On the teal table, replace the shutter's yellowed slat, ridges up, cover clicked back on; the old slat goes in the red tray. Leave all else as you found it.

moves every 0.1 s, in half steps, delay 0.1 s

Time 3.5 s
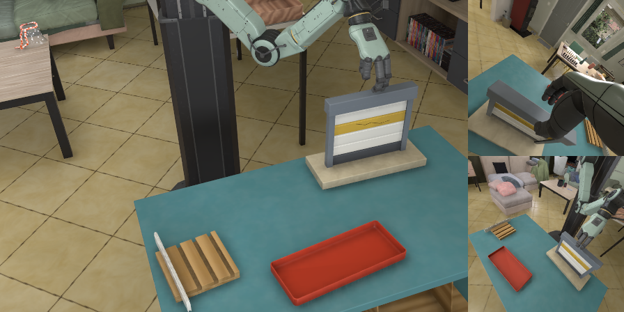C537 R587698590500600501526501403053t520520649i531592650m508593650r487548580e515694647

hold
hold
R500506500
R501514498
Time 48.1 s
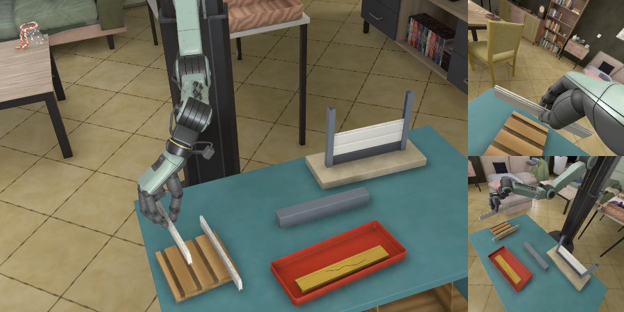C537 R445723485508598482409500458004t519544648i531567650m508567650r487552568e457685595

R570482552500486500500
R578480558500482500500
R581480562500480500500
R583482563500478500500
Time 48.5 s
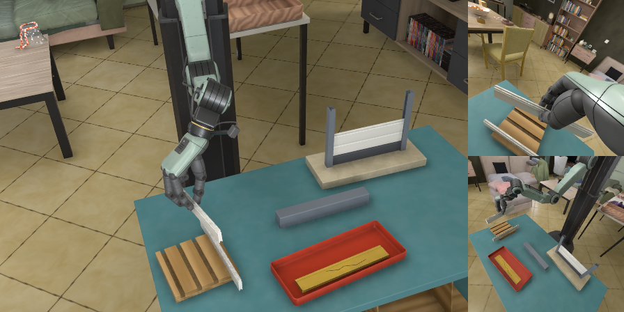C537 R461719496510598482415499448004t519544648i531567650m508567650r487552568e463695603

R583482561503476499500
R583482561503474499500
R583482561500472500500
R583484561500472500500
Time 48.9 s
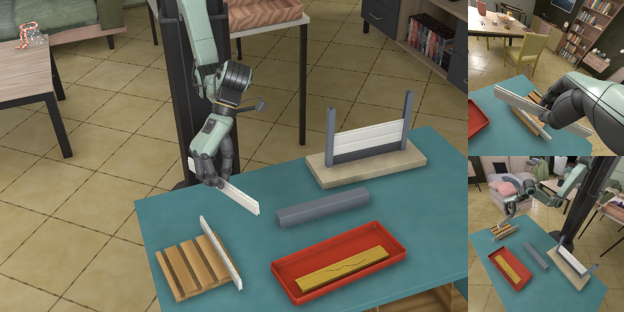C537 R479715510513598484426499433004t519544648i531567650m508567650r487552568e469703612

R583484561500470500500
R583484561500468500500t504521492m499490495r500500499
R583484561500468500500
R583486561503470499500
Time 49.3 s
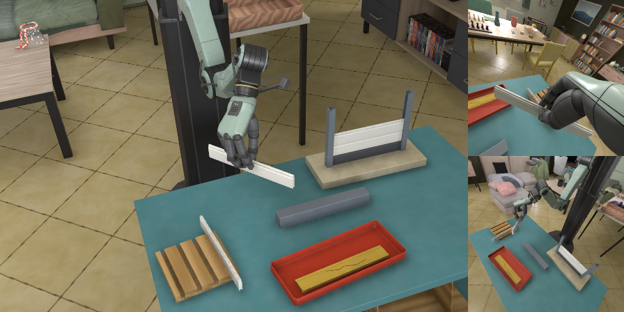C537 R497711523516598486443497418004t519544648i531567650m508567650r487552568e474708621

R584484559503468499500
R584484559500468500500
R583486561500468500500
R585486562500468500500
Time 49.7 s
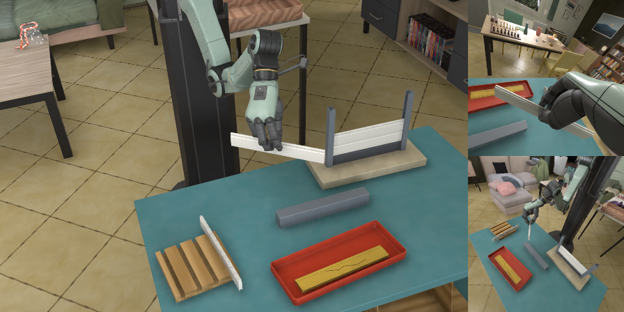C537 R516708537518598490464497407004t520544648i531567650m507567650r487552567e479710627

R585486562500468500500
R583488561501470498500
R582488560501472498500
R582488560500472500500
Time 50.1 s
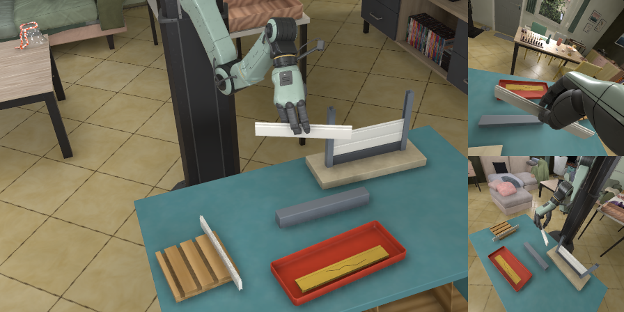C537 R535706551520598494486497401004t520544648i531567650m507567650r487552567e484711632

R583488561500472500500
R585488562500474500500
R584490559500476500500
R584490559501476498500
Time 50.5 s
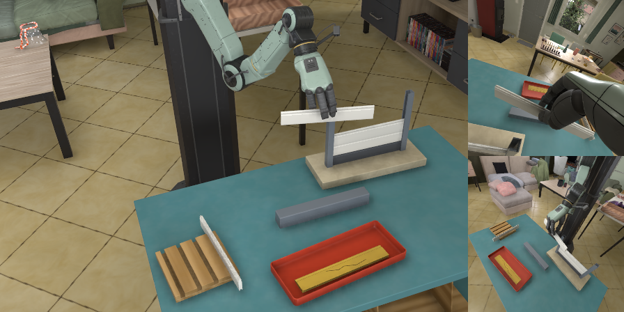C537 R553703564520598497507496400004t520544648i531567650m507567650r487552567e491710637

R583490561501478498500
R580492559500482500500
R575494556500484500500
R562494545501488498500
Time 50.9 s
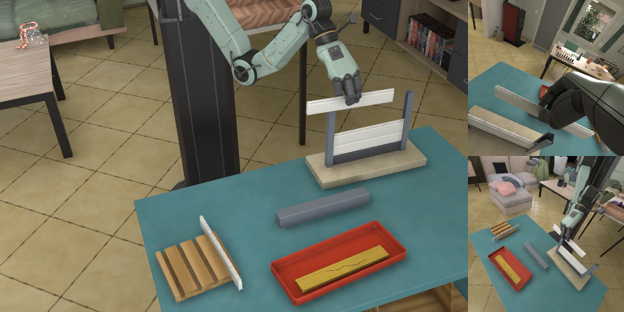C537 R571701577520598500522496402004t520544648i531567650m507567650r487552567e499708641

R549498536501494498500
R545500534
R545502534
R536504525
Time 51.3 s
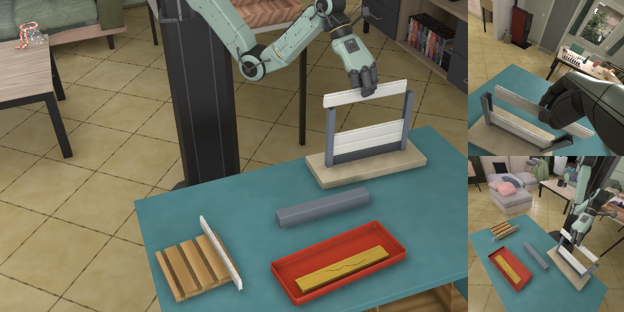C537 R583701586520598502526496403004t520544648i531567650m507567650r487552567e505706645

R521508515500498500500
R508506506
Rt503521493i497487495
hold
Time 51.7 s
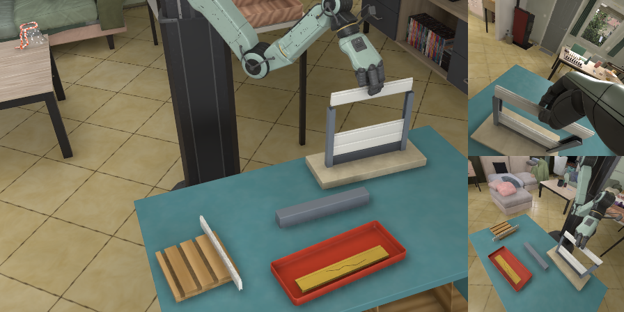C537 R587702589520598502527496404004t520544648i531567650m507567650r487552567e507705647

hold
hold
hold
hold
R500500500499502497500
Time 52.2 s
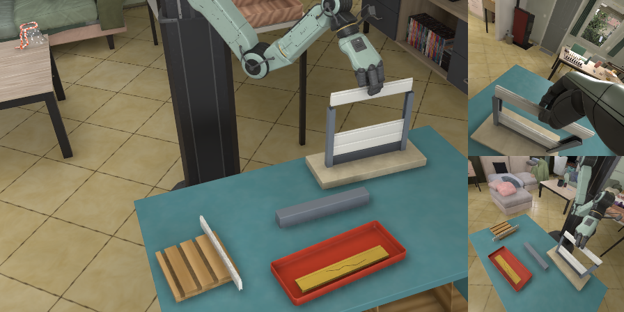C537 R587702589520598502527496404004t519544649i530567650m507567650r487552567e507705647

R500502500500504496500
R499506502
R500508500502502496500
R500512500
